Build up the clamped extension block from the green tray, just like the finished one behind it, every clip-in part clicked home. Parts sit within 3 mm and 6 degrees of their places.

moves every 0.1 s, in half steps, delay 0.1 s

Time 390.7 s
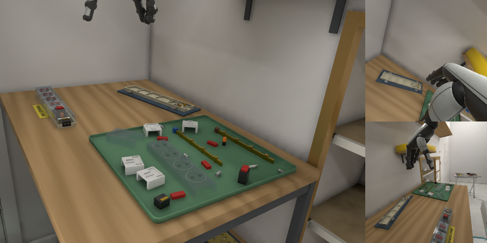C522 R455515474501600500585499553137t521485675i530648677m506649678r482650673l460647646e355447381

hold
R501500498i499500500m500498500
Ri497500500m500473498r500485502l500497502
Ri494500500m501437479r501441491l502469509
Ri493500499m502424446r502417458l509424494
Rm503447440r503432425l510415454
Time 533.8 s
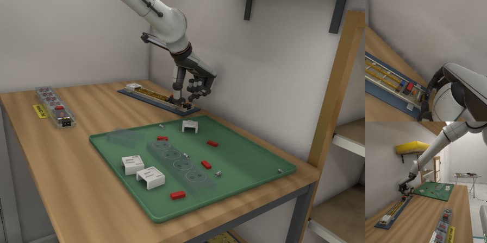C522 R509581491498600501568501574010t524544654i525588656m509563590r486560581l469559574e412470417

R500474500m500500509r500499506l501497508
R498482499i500501501m500500508r500500503
Rm500499507r500500503l500499503
Rl501500502
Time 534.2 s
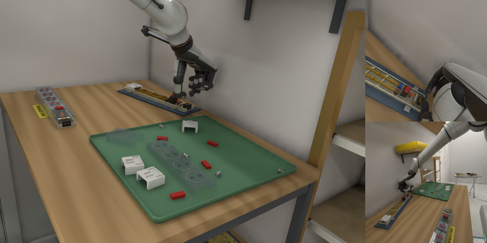C522 R509576491498600501568500574011t524544654i525589656m509562602r486558588l469556582e411469417

Rr500500503l501500502
R499498497t501503501i500497500m500500501r500500504l501499502
R499498490500506500500t501502500i500497499r500500502
R499498478500514500500t501507498i501493497m500500497r500500498l500500498
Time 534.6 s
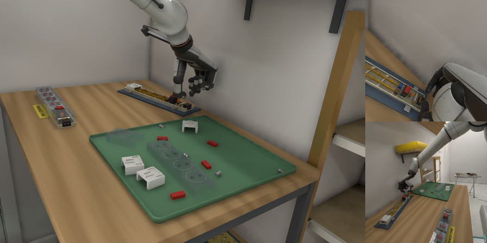C522 R509577491498600501568501573008t524546655i525588657m509561605r486557593l470555584e411469417

R496498459501526498500t500500499i500498499m499500500r500500501l500500501
R495498441500538500500t500504498i500495498m500500498r500500499l500501499
R493498436498542499500t500498501i500501501m500501502r500500502l501500501
R494498439498540499500i500502502
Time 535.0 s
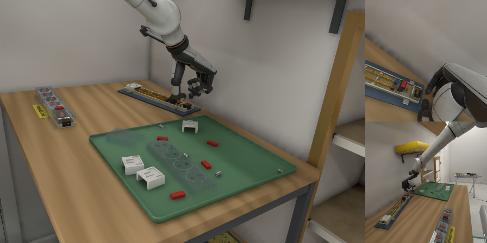C522 R509576482498600502583500556002t525549653i526583655m509561603r486557592l469556584e405465413

R494498443497538501500
R495498441496540500500m500500501
R494500439496540500500
R493498436496542500500
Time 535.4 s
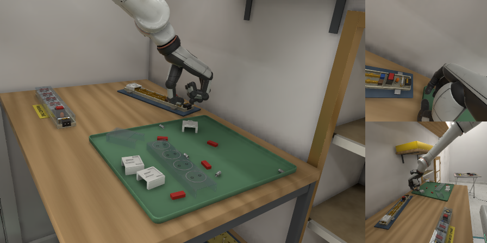C522 R508577469499600503596500529006t525547654i526586657m509562605r486557593l470555584e399462410

R495498432496544500500
R493498420496554500500
R492498403496566500500
R493496392496572500500
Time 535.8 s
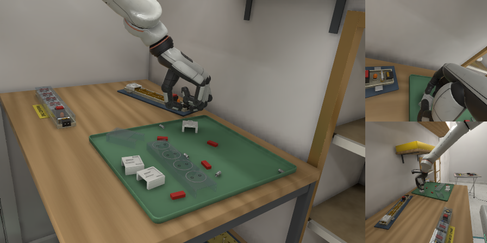C522 R507577453500600503600501492006t525547654i526586657m509562605r486557593l470555584e395460407

R493498389495572501500
R492498391495572501500
R492500394495572501500
R494504399494570503500
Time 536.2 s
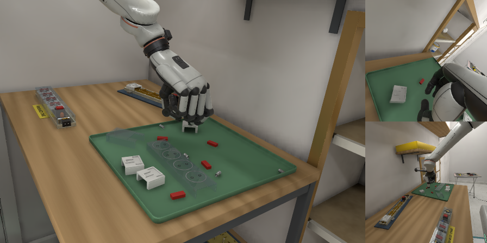C522 R506576430501600503582501442006t525547654i526586657m509562605r486557593l470555584e396460405

R493508408494564503500
R493514429495548501500
R493518448496534502500
R497518470496520502500
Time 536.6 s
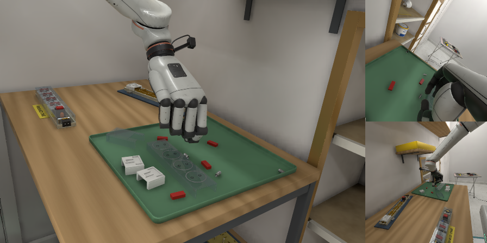C522 R505578412501600502551501414006t525547654i526586657m509562605r486557593l470555584e401462405

R498514487
R499508497497502501500
R498502499
hold
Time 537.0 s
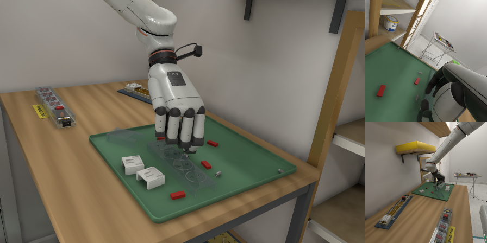C522 R505581410500600500545500411006t525547654i526586657m509562605r486557593l470555584e403463406

R498498499
R500500500
R507506504500508500500
R516514509500514500500
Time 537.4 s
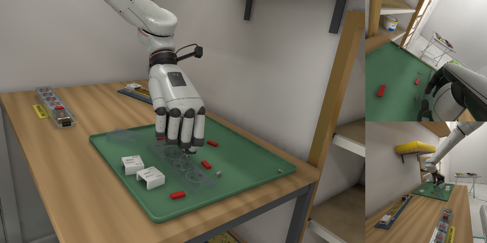C522 R505582410500600500544500410006t525547654i526586657m509562605r486557593l470555584e405463407

R517520510500514500500
R512520507498510499500
R505518503
R500516500
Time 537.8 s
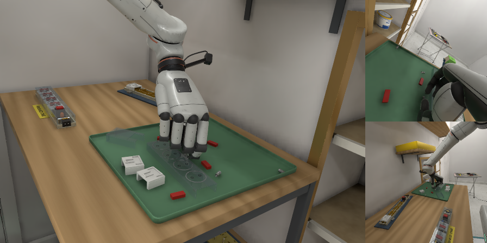C522 R508586412500600499537499407006t525547654i526586657m509562605r486557593l470555584e411467410

R499512497501500498500
R499508497
R498504499
hold
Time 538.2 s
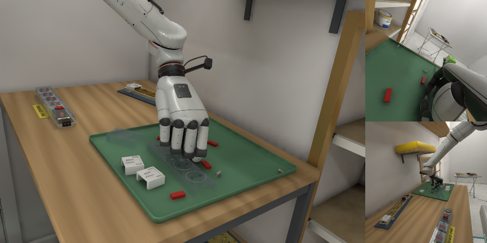C522 R508588411501600500537500407006t525547654i526586657m509562605r486557593l470555584e412468410

Ri499500500
hold
Rt500503500i500498500
Rt500505500i501495500
hold
Rt499503500i500495500
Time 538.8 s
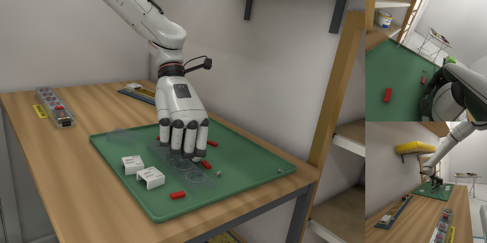C522 R508588411501600500537500407001t525550654i526583657m509562605r486557593l470555584e411468410

Rt500500499i500499499
Rt500502498i500497498m500500496r499500496l500501497
Rm500499495l501500496
Rt500502499i500498499r500500496l501500496
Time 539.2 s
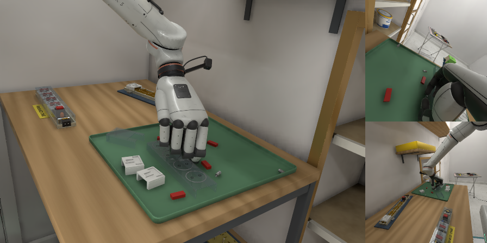C522 R508589411500600500537500407001t524550654i526583656m509562603r486557591l470556582e412468410

R498498499m500500495r500500496l500501496
R498494499m500500496r500501496l500501497
R498490499m500501496l500501498
R500484500r500502498
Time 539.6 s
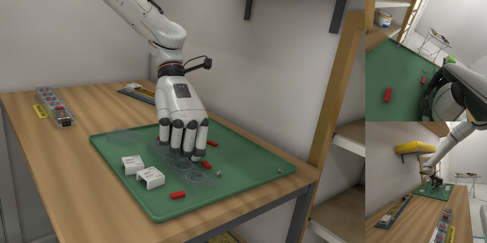C522 R508588411500600500537500407000t524550654i526583656m509562597r486557586l470557578e411467410

R500480500
R498472499
R498468499
R498468499m500500499l500500499
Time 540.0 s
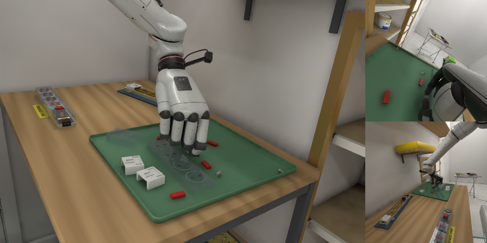C522 R508582411501600500537500407001t524550654i526583656m509562596r486559585l469557577e409466409

R498470499
R498480499t501502500r499501499
hold
Ri500497499m500501499r500500499l501501499
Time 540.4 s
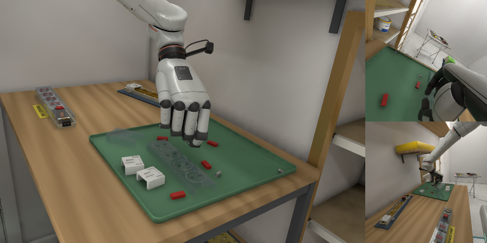C522 R508578411501600500537500407001t525551654i526583656m509562595r485560584l469557577e407465408

Rt500503499r500500499
Rm500500498
R496498507500494500500r500501499l500500499
R493498517500486500500m500500499r500501498
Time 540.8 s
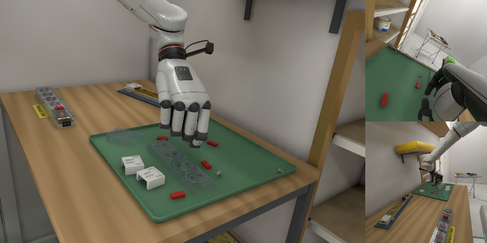C522 R508579412500600500538500408001t525551654i526583656m509563593r486560583l469558575e407465408

R485496533500472500500
R478496550502458501500
R470494568503442499500m500500499
R465494579501432498500
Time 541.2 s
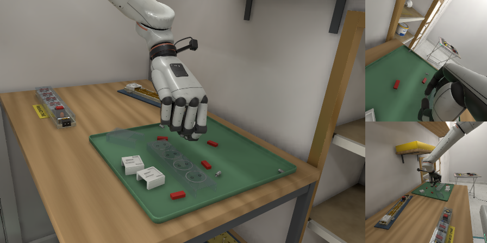C522 R505578421500600500559500420001t525551654i526583656m509563592r486560582l469558575e402463408

R463494587501428498500
R461494591502424501500
R462494589503424502500
R463494587504424500500
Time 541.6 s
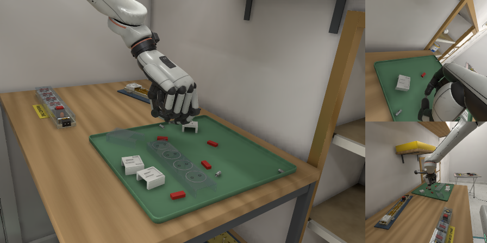C522 R496578442500600498595500469001t525551654i526583656m509563592r486560582l469558575e389458405

R464494586504426500500
R466494582504430500500
R473494570504442500500
R478494554504454500500
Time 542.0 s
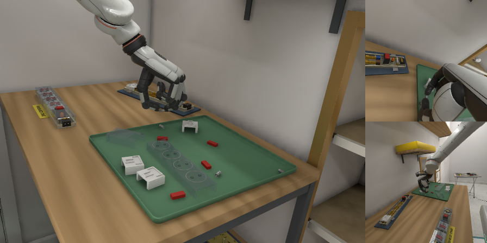C522 R489577458500600498599500515001t525551654i526583656m509563592r486560582l469558575e385456404

R481496545504462500500
R482498543504464500500
R483498541503464502500
R484498539503466502500
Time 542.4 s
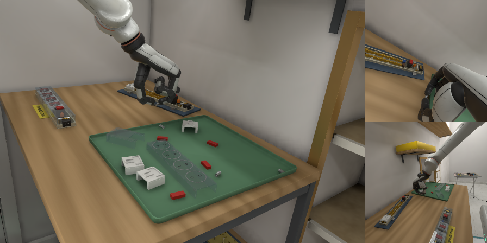C522 R485577468501600498590500543001t525551654i526583656m509563592r486560582l469558575e385456404

R484496539504466500500
R483496541504466500500
R483496541503466502500
R483496546503462502500
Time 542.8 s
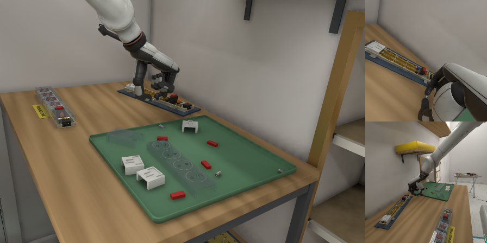C522 R482576477501600499576500565001t525551654i526583656m509563592r486560582l469558575e386457405

R481496552503460502500
R479496552503458502500
R474496561503448502500
R469494577503436502500
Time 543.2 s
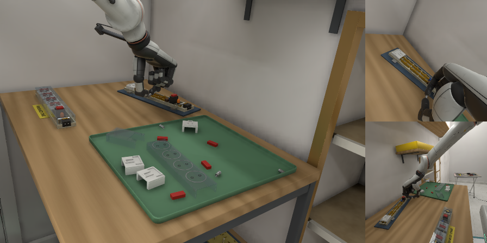C522 R477576490501600499547501588001t525551654i526583656m509563592r486560582l469558575e392459409

R465494588503428502500
R464494590503424502500
R464496590503424502500
R463496592505424503500
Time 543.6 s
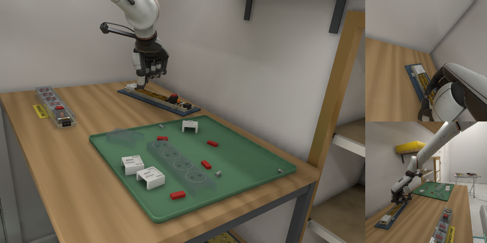C522 R470575506502600499501501600001t525551654i526583656m509563592r486560582l469558575e400464417

R464496590505426503500
R464498586502428504500
R469504572502438504500
R476508558502452504500
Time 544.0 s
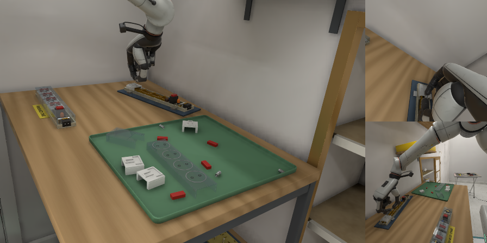C522 R462575527502600500444501583001t525551654i526583656m509563592r486560582l469558575e413479435

R483508537501468503500
R491510520502482501500
R496506507502492501500
hold
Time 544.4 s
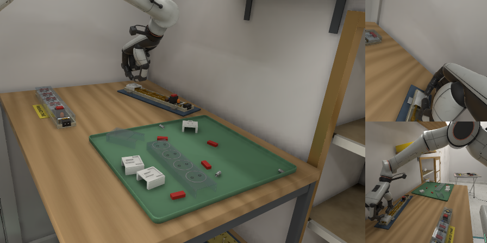C522 R460577533502600501431501572001t525551654i526583656m509563592r486560582l469558575e416486441

hold
R501500498502502501500
R502504497501502503500
R501508494
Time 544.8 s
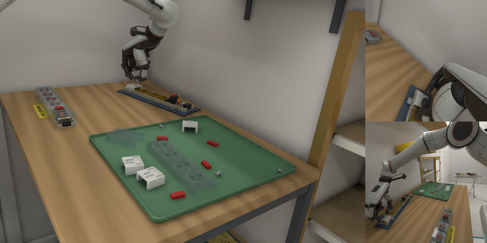C522 R460578533500600501431499573001t525551654i526583656m509563592r486560582l469558575e416487442

R500508496
R499506497500502500500
R499508497
R499508497
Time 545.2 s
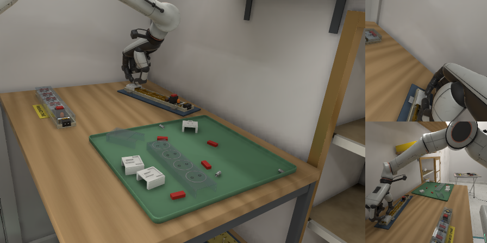C522 R460580533500600501432499573001t525551654i526583656m509563592r486560582l469558575e417488442

R499506497
hold
hold
Rl501500499
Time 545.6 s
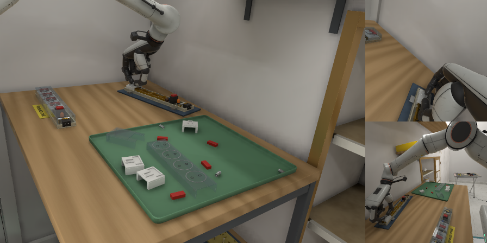C522 R460581533500600501432499573001t525551654i526583656m509563592r486560582l469558575e417488442

Rt500501500i500499500l501500500
Rt500499500i500501500l500500501
Rt500498500i500502500l500500501
hold
R501494498t500499500m500500502r500499502l500499501
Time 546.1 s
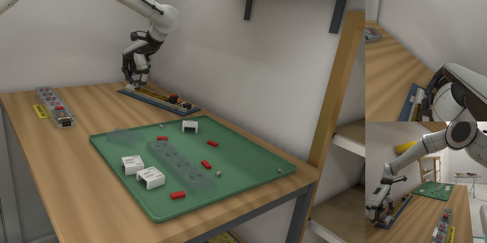C522 R460581533500600501432499573002t525550654i525584656m509563592r486560582l469558575e417488442

R501488498m500499507r500500504l500500503
R499480497m500499510r500501505l500501504
R499476497m499500509r500500505l501500504
R499474497m499500503
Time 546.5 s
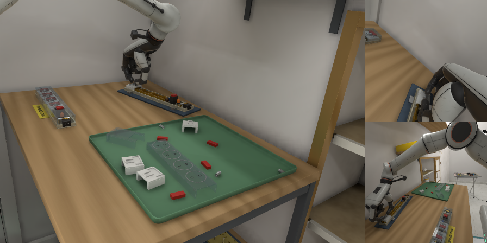C522 R460579533500600501432499573003t525549654i525585657m509562600r486560586l468558579e416487441

R499476497m500500503r500497506l500500502
R499482497m500500503l500500502
Rr500498504l500500502
hold
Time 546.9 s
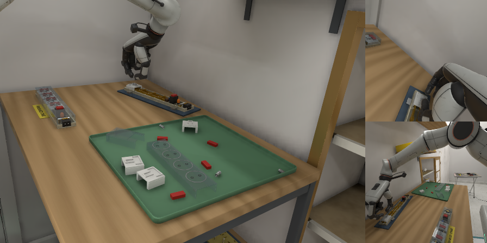C522 R460575533500600501432499573003t525549654i526585657m509562604r486557593l469558582e416486441

Rl501499501
Rt500497500i500503500l501499501
R504498489500506500500t500492500i499507500
R510498478500516500500l501499501
R524498459500532500500
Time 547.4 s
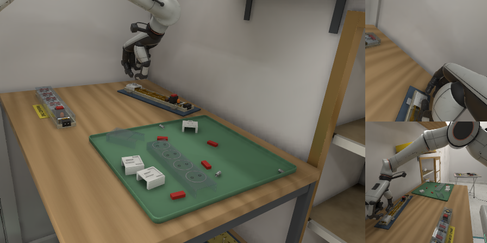C522 R461575532500600500434500576011t525544654i525590657m509562605r486557594l469556583e415484439

R535496439500548500500l500499501
R547496419500564500500
R552498407501574498500
R555498402499578497500
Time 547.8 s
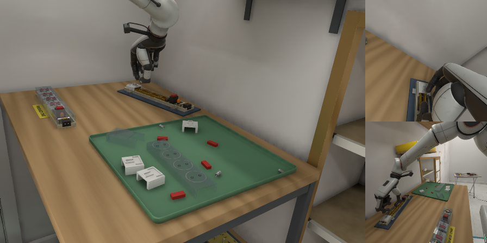C522 R467575521499600500462499593015t524541654i525592657m509562605r486557594l470555584e412475430

R555498402498576499500
R555498402498578499500
R554500404497578498500
R550498411498570496500
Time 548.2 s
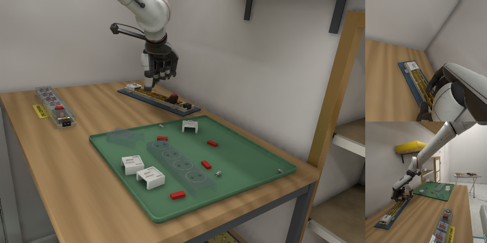C522 R481575497498600501528500596015t525541654i525592657m509562605r486557594l469555584e401463413

R546498418498564496500
R540498428497558498500
R531500442497548498500
R527500449495540497500
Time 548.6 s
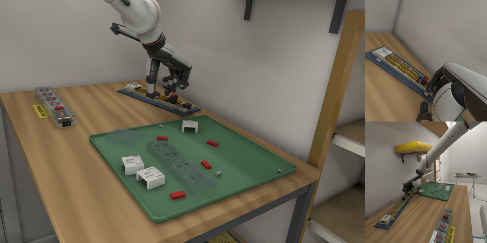C522 R491575481498600502569500573015t525541654i525592657m509562605r486557594l469555584e395460408

R527500449495540497500
R528498452497538498500
R527498453497538498500
R528500452497538498500
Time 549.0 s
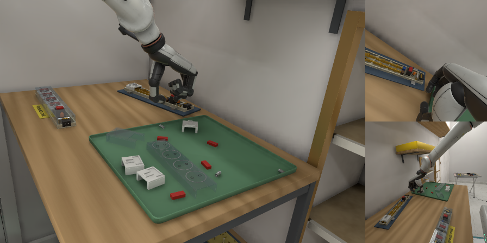C522 R497576470499600502587500549015t525541654i525592657m509562605r486557594l469555584e394459407

R526500451497538498500
R527500449496540500500
R533498443496546500500
R538498439496550500500
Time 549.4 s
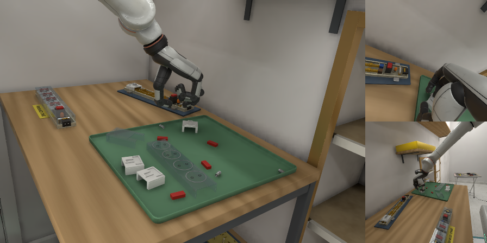C522 R503576460499600502598501521015t525541654i525592657m509562605r486557594l469555584e394459406

R540498431497556498500
R548500417497568498500
R553502408496574500500
R555504409494574499500
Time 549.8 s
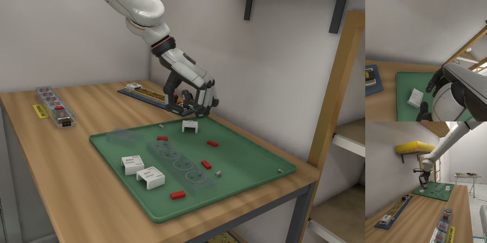C522 R512576444499600502597502476015t525541654i525592657m509562605r486557594l469555584e400462408

R547508419494566499500
R536516438496550500500
R521520459496532500500
R509518480496516500500
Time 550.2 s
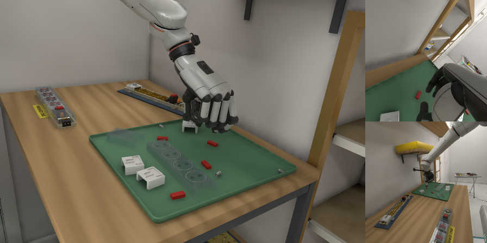C522 R522579429499600502578502437015t525541654i525592657m509562605r486557594l469555584e410467410

R502512492496506500500
hold
R500500500498500499500
hold
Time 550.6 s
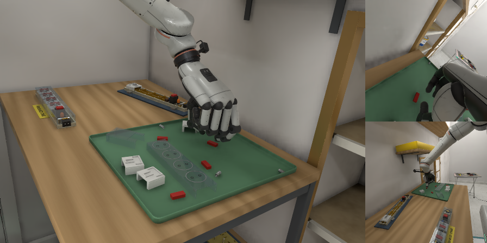C522 R523581427499600501575501433015t525541654i525592657m509562605r486557594l469555584e412468411

hold
R507504508
R516512516499500497500
R516518516
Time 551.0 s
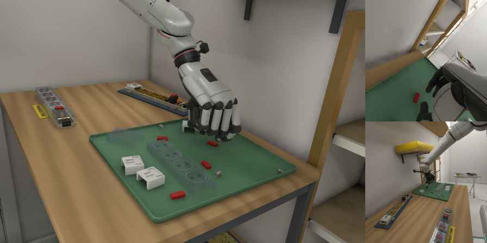C522 R523582428499600500575501433015t525541654i525592657m509562605r486557594l469555584e412468411

R507516511
R502514504
R500514500
R498512499
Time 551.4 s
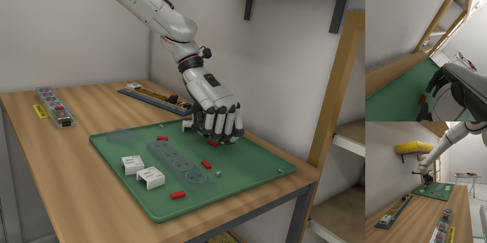C522 R526586430500600500575500433015t525541654i525592657m509562605r486557594l469555584e416471413

R498506499
R498502499
hold
hold
